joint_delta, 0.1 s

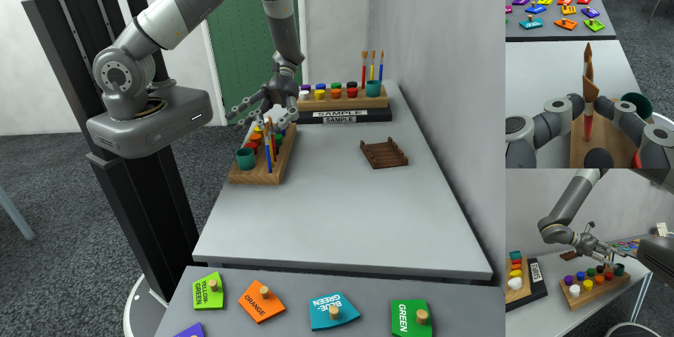R joints -41 54 41 111 -96 126 -130, 286 252 143, 33 -83 -45, -93 -37 0, 9, tips 0 -18 176, 30 124 157, 0 14 178, -30 125 157. Torso joints 778. Base. Camera 827 -374 530, -61 59 -53, 75 65 -14

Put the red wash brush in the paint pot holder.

R500500500500500500500491t500503500i500500500m500496500r500499501
